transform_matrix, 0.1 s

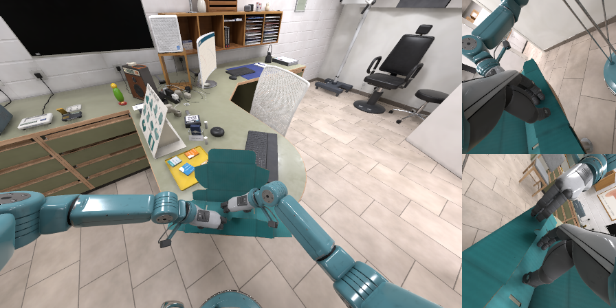R 439 -20 768, 26 2 -97, 0 100 2, 69, tips 14 5 124, 20 88 125, 4 89 125. L 370 69 785, 21 -7 -98, 1 100 -7, 19, tips 16 -28 124, 21 -64 125, 5 -61 122. Base. Camera 142 0 1378, 72 1 -69, 1 -100 0
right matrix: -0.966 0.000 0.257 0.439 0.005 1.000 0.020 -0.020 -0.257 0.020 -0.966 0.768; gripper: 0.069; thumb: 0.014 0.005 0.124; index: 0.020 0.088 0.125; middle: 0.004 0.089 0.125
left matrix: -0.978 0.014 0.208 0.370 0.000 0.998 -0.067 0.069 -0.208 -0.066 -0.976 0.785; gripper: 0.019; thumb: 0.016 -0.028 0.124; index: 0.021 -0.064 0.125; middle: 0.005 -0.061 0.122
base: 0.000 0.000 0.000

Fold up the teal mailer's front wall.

right matrix: -0.970 -0.004 0.243 0.437 0.004 1.000 0.031 -0.021 -0.243 0.031 -0.970 0.753; gripper: 0.054; thumb: 0.023 0.019 0.125; index: 0.021 0.083 0.125; middle: 0.004 0.090 0.125
left matrix: -0.978 -0.010 0.208 0.379 -0.018 0.999 -0.037 0.072 -0.207 -0.040 -0.977 0.772; gripper: 0.021; thumb: 0.015 -0.030 0.124; middle: 0.003 -0.067 0.127
